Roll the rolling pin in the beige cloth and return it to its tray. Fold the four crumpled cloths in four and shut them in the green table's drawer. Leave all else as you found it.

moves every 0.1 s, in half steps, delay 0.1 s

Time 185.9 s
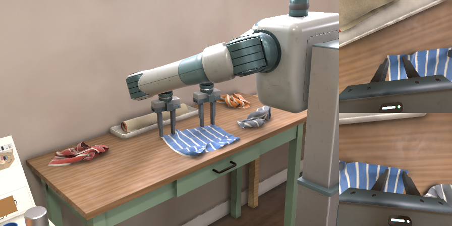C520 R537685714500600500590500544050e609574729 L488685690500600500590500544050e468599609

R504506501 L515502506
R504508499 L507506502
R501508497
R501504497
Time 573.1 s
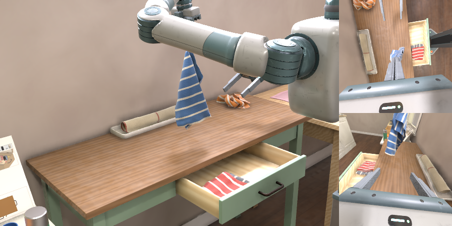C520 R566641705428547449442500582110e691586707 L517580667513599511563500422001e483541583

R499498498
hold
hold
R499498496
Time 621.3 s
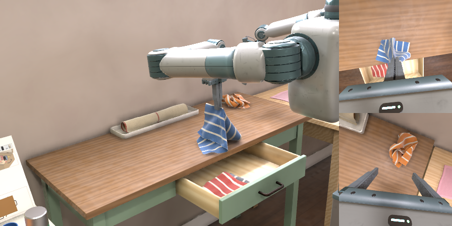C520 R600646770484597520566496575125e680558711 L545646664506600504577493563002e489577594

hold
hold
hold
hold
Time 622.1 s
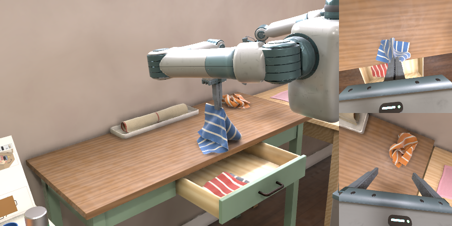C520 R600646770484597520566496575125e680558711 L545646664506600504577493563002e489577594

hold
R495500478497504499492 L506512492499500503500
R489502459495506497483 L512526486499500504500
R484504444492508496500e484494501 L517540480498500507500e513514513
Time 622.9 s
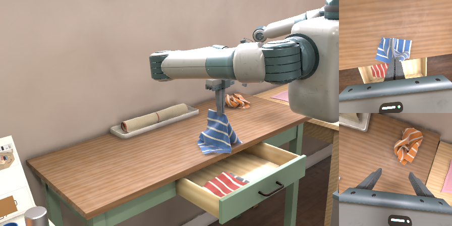C520 R598647761487598517570497571100e679556711 L547653661502600502577498563002e491579596

R474510435492508496495 L515564476504500507500
R474512433494508496500 L516574472509500508500
R473512431494508496495 L516578472511500507500
R474512433494508496500e472502503 L515580470511500507500
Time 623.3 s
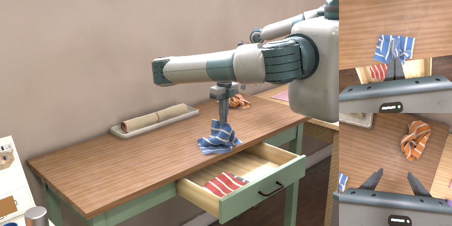C520 R594649751490599513573499568090e676556711 L550663658498600503577500563002e492585596

R471514432493508498495e465498503 L512574473511500507500
R469514432493506498500 L510560478509500508500
R471516432493508498490 L507544483509500508515
R471512432495510497500 L503522491506500506500
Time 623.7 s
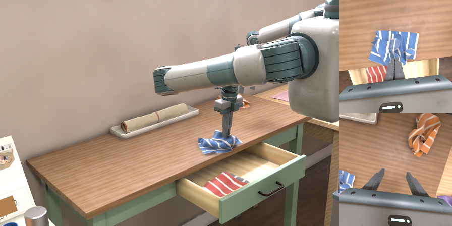C520 R590652741492599510576500565080e672556712 L552675654494599508577500563002e493593594

R474512433495512497490 L502508493505500503528
R473514431495514497500
R471514432495514497497 L499492496
R468514428495514497500 L497478497499494498500
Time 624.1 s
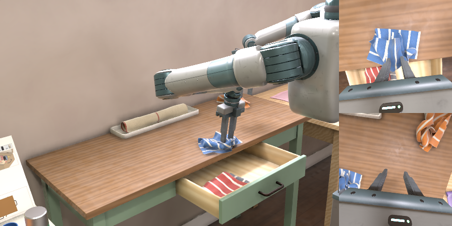C520 R585654731494600508580500560060e668556712 L553678653491599511577500563035e493595593

R466516429495512497497e452506501 L494460496497488497503e492474502
R465518425495512497500e451504499 L489440493496482495500
R463518426495510497496 L487424492496480495500
R463518426495510497500 L482426491498480494500
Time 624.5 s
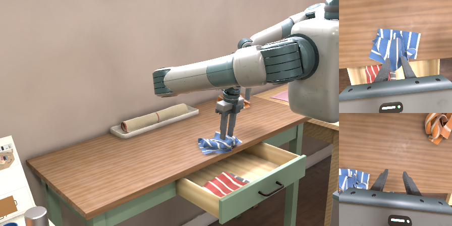C520 R580657720496600505584501554054e662557712 L552674653492599510574499567038e492592593

R464518428497510497500 L482436489496478495503
R465518432497508499500 L480460490496472495500
R466516435497506499500 L478478490496464495500
R467516439 L476494491499458496500
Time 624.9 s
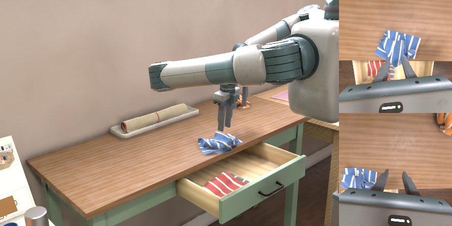C520 R574660708498600503587500549050e654559711 L549663651494600507565498576041e489587592

R466514442497504499500e449512493 L473500490499456496500
R467512444e449508492 L472502490499456496500
R465512446500504500500 L469502489499456496503e487506479
R465514446500504500500 L468504487499456496500
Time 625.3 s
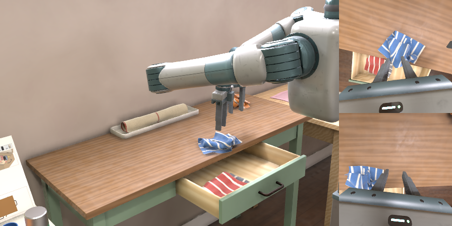C520 R569663699498600502588500547050e646560710 L545662650495600505546498589041e487588588

R464510449498504501497 L467504488499456496500
R467512452497504499500 L465506488499456496500
R468512454 L464512487497456497500
R467512456497504499500 L462514487497456497500
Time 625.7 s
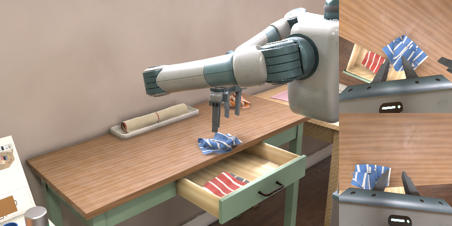C520 R563665691499600502589500545047e639562709 L539664649496600503522498597044e485589584

R467510458 L460518486499456496500
R467508463 L458520487499456496503
R470508466500502500500 L458522487499458496500
R479504475500502500500 L469516489499470496500
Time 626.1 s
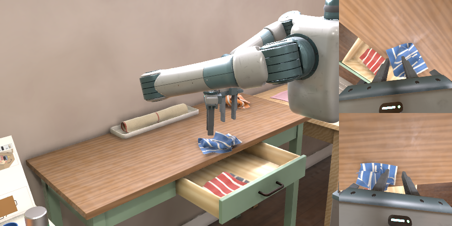C520 R558668684499600501590500543047e632564707 L533666647498600501498499600047e483592579

L483508493499482498500
hold
R501498497
L502498499
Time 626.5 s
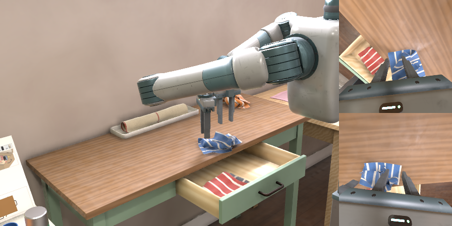C520 R555668682500600501591500542047e629565706 L529669646500600500484500599047e482594576

hold
hold
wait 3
R503500501 L504498501
hold
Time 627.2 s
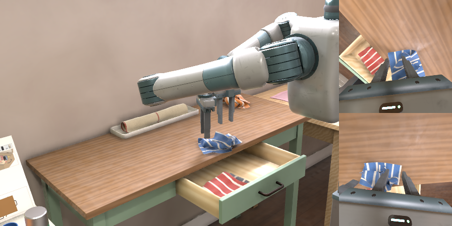C520 R555668681500600501591500543047e629565706 L529669646500600500484500599047e482594576

hold
hold
hold
R501500497 L503500497500494500500
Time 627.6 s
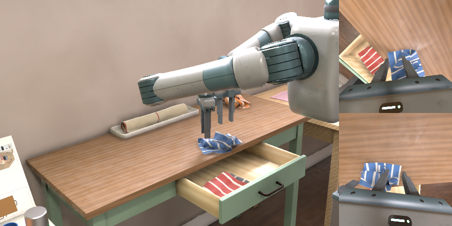C520 R555669682500600500591500543047e629565706 L529669646500600500484500599047e482594576

R499502498 L504504494500486500497
R497508497 L508508491500474500500e501508497
R497514497 L509514489500466500500e503512497
R496520495499500498500 L509518489502460499500
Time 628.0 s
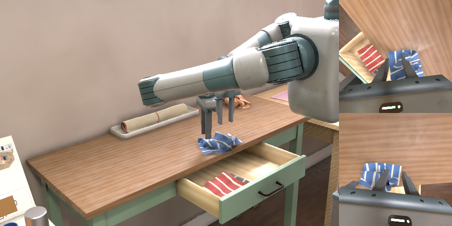C520 R555669682500600500591500543047e629566706 L530670645500600500475500597044e482595576

R497524497 L509524489502458499500
R497528497 L508528491502456499500
R497532497 L508530491500458500500
R499534498e490522495 L505532496500462500500
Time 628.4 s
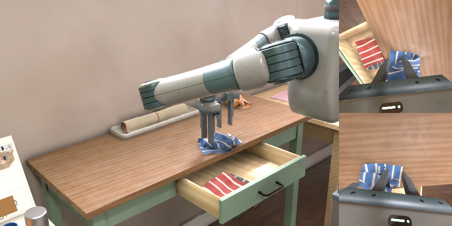C520 R554674681501600500590499543047e627568705 L531674644500600500453500588044e482598575

R499536498e487522494 L505536496500468500500
R502542499e492526494 L503542497500474500500
R501544497e489530493 L501546497500482500500
R501542497 L501544497500488500500
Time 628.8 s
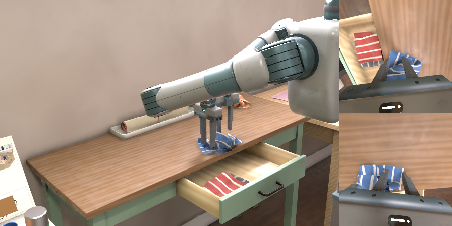C520 R554680681500600500590500543047e625572704 L531680644500600500438500579044e484603574

R501534497 L502536499500492500500
R501522497
hold
hold
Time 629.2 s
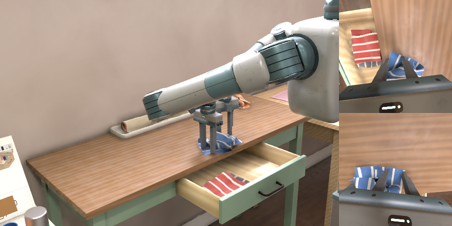C520 R554686681501600500590499543047e624576703 L531686644500600500435500576044e486607573

R502498499500502500497
hold
hold
hold
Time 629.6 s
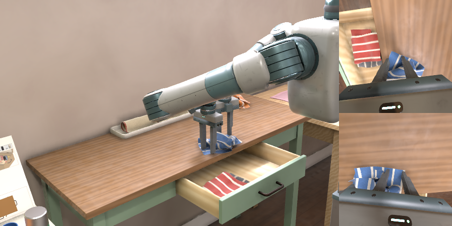C520 R554686681501600500591499542044e624576703 L532686644500600500435500576044e486607573

hold
R501500497 L501500497
R501502497500500500503 L501502497
R501504497 L501504497
R502506499
R502506499 L502504499
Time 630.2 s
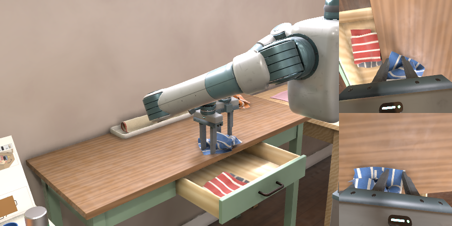C520 R554686681501600500591499542047e624576703 L532686643500600500435500576044e486608573

R502506499501500502497 L502504499
R501506497 L502504499
R501506497500500500500
R503506497500500500495 L501502497500500500493
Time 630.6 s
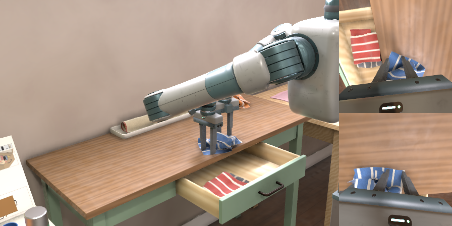C520 R554687681500600500591500542044e624577703 L532687644500600500435500576044e486608573

R504504499 L501504497
R504504499
hold
R504504499499500498494 L499504498500500500494
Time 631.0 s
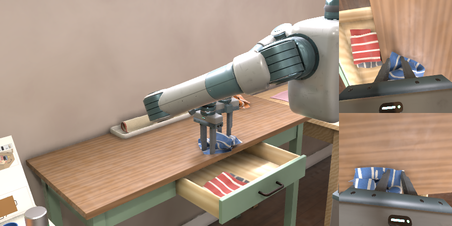C520 R553687681500600500591500542039e624577703 L532687644500600500435500576037e486608573

hold
hold
L501502497
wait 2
L499504498
hold
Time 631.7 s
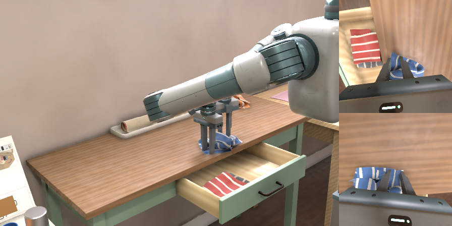C520 R553687681500600500591500542033e624577703 L532687644500600500435500576031e486608573

hold
hold
hold
hold
hold
hold
hold
hold
hold
hold
hold
L501502497
hold
L502504499
hold
hold
hold
hold
L499502498
R503506497
hold
R504504499 L501504497
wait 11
R504506499
hold
R504504499
hold
hold
hold
hold
hold
hold
R504504499500500500493 L499502498500500500493
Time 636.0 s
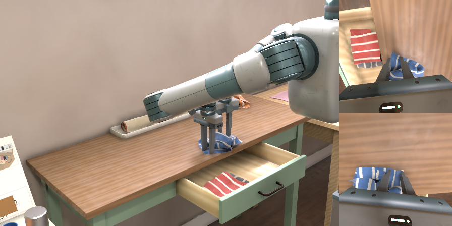C520 R553687681500600500591500542033e624577703 L532687644500600500435500576031e486608573

hold
L499504498
hold
R503506497500500500493 L502504499501498502494
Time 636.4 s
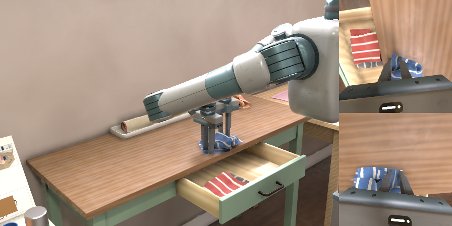C520 R553687681500600500591500542026e624577703 L532687644500600500435500576024e486608573

hold
R503504497
L501504497500500500500
R503504497499500498493 L501504497500500500494
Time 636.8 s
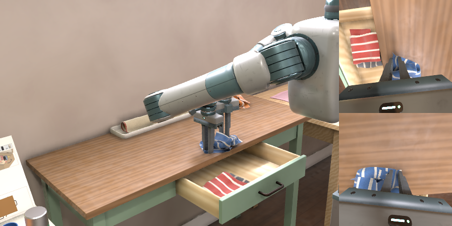C520 R554687681500600500591500542019e624577703 L532687644500600500434499575019e486608573

hold
hold
hold
R504504499500500500496 L501502497500500500495
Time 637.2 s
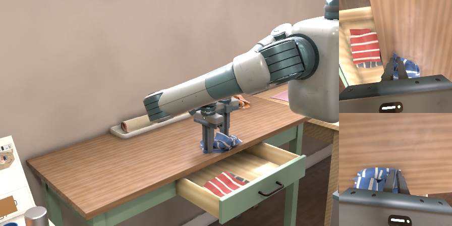C520 R553687681500600500591500542013e624577703 L532687644500600500434500575013e486608573

hold
R504506499500500500497 L499504498
hold
R503504497 L499504498500500500495
